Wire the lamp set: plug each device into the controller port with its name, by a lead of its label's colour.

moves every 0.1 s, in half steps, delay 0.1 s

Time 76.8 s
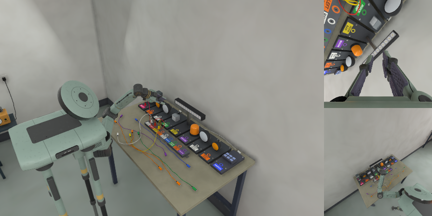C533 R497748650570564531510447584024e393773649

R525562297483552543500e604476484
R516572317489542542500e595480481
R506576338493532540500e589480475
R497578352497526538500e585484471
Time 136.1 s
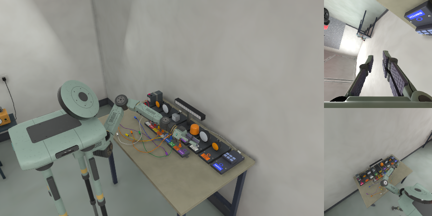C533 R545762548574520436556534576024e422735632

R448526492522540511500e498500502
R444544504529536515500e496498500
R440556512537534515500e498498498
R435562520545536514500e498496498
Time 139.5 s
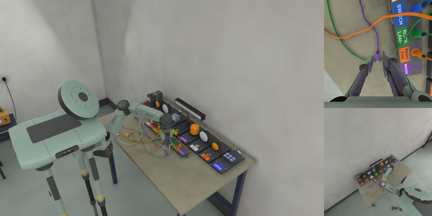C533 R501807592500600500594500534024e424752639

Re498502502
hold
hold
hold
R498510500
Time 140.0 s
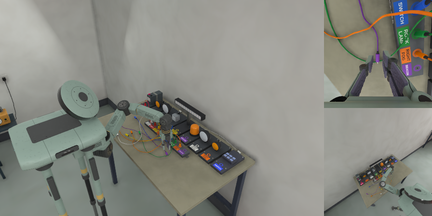C533 R501809592500600500594500534024e424752639

R498520500
R500530500500502500500
R500536500
R500534500
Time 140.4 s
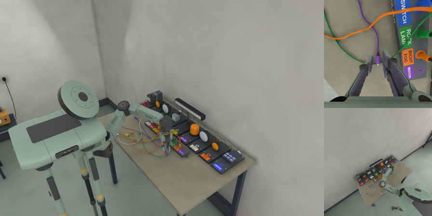C533 R501813592500600500594500533024e424754640

R500528500
R500518500
R500510500
hold
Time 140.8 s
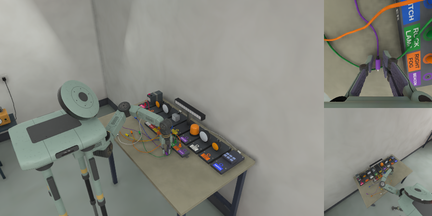C533 R501819592500600500594500533024e425756641

hold
R500504500502500500476
hold
hold
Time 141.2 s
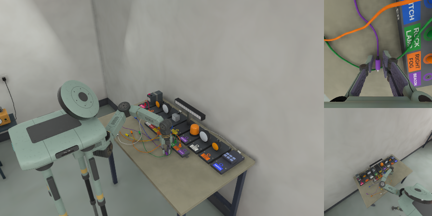C533 R501819592500600500594500533024e424756641

hold
R498502500
hold
hold
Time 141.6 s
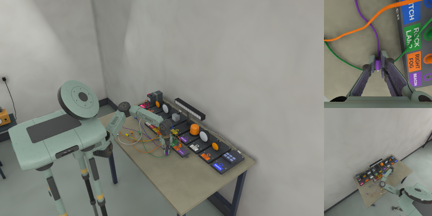C533 R501819592501600501594499533013e425756641

hold
hold
hold
R502482500
R506464500502504502500
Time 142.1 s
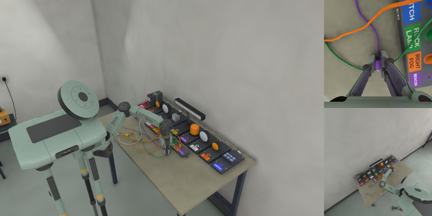C533 R501819592500600501594499533012e425756641

R510454498510510504500
R512452496518518505500
R514448496522522505500
R516448495524524505500
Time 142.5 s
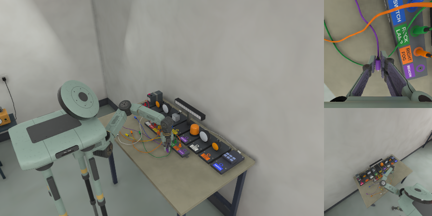C533 R503810592498600508597500526012e428750637

R520446495528526505500
R526448493530528503500
R532452493528528501500e537468459
R536458493528526501500
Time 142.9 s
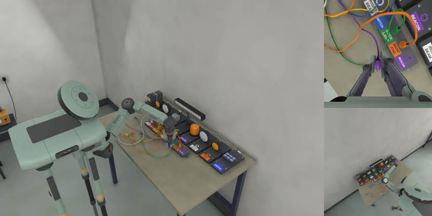C533 R507798591499596528600500506012e436740628

R544466492528526499500e541486461
R548474490528526497500e543506471
R552486490528528495500e541510473
R554496492528528493500
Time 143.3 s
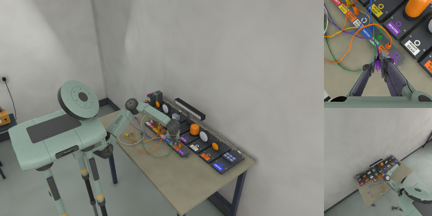C533 R515791589505589545599500489012e445738620

R554504496528528493500
R552512500526528491500
R546524508526528489500e518526499
R538532513526528489500e512534512
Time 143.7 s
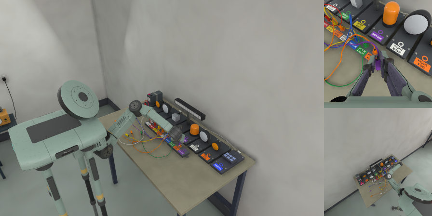C533 R528791588521576561594501466012e451737614

R531538517524526487500e502524514
R523538517520522487500
R517540517516518491500
R515538518510514494500e499526518
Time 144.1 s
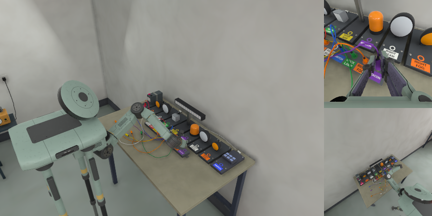C533 R535799591540562568586500449012e452743616

R511530516e501536522
R506520512e503532516
R504510506500500500500e500516508
Re500506502
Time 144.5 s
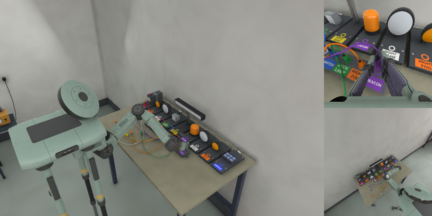C533 R537805594546558568583501444012e453749620

hold
hold
hold
hold
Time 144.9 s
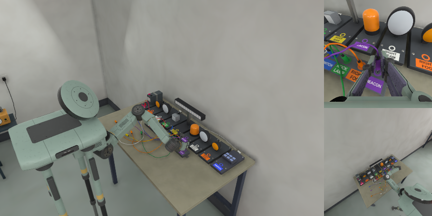C533 R538806595546558568583500444012e453750620

hold
R500506502
R500514504
R502516502
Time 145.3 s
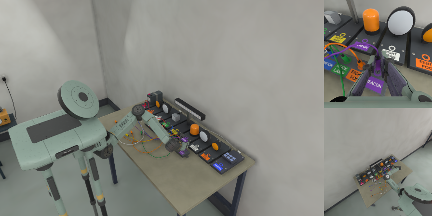C533 R538806595546558568583501444012e453750620

R502514500
R500512500
R498508498
R498508498
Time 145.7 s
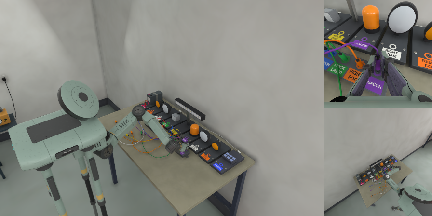C533 R538809595546557568583500444012e453752620

R498508496
R494508492
R492508488
R489508484
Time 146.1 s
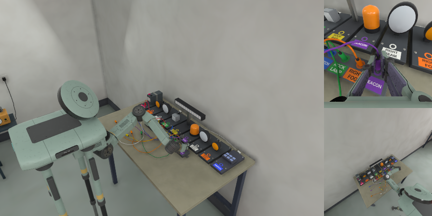C533 R538809595546556568583500444012e454752620

R487508482
R487508482
R488510486
R492510490
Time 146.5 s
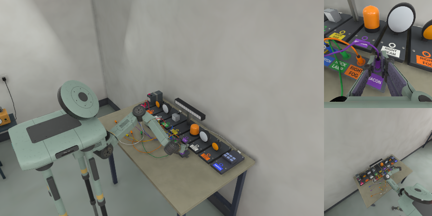C533 R536809592547556569583500444013e454752620

R494510492
hold
hold
hold
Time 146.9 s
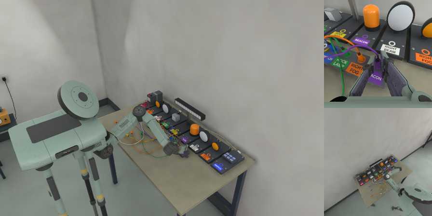C533 R535809591546556568583500444012e454752619

hold
hold
R500514502
R500518504
R500522504
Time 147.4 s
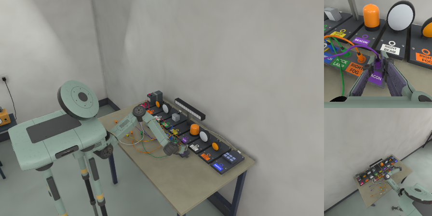C533 R535809591546557568583500444012e455752619

R500524502
hold
R500522502
hold
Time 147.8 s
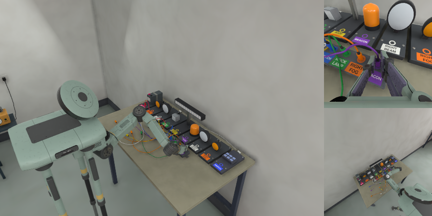C533 R535810591547556569583500444012e455752619

hold
R500514502
R500508502
R500502502
R500498502
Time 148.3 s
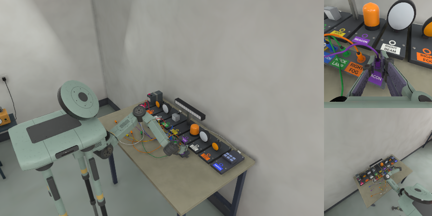C533 R535810591546556568583500444012e455752619

R500496502
hold
hold
R500500500500500500500
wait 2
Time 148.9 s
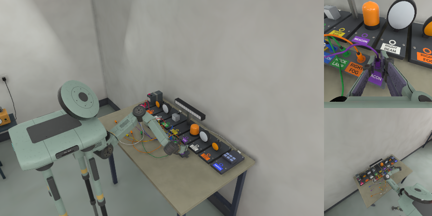C533 R535810591546558567583500444012e454752620

hold
R500500500500500500512
hold
hold
hold
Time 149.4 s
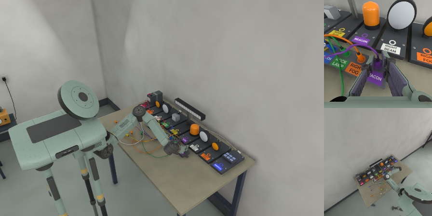C533 R535810592546558567583500444022e454752620

hold
hold
R492488490502500500500
R483474479
R481456471498500502500
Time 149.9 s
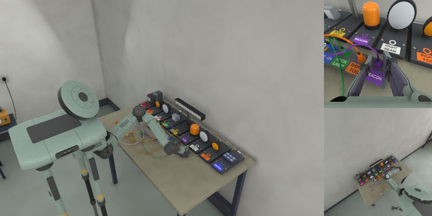C533 R535810591546558568583500444024e454752620

R481444471492500506500
R481432473482500513500
R481424475475500517500
R485428478475500517500
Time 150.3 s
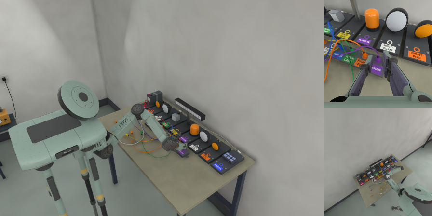C533 R530797584543564564582501443024e452746619

R487432480477500517500
R489446484480500513500
R492458488486498508500
R496476492492498506500
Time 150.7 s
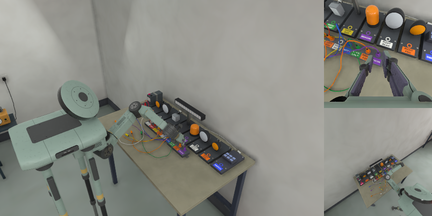C533 R528784580535578552582501443024e449742619

R500492496498500502500
hold
hold
hold
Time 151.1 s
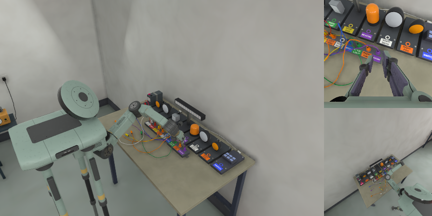C533 R527779579533581548583500443024e449741618

B502497500
B506492500
R502502500 B510486500
B514481500
B517476500
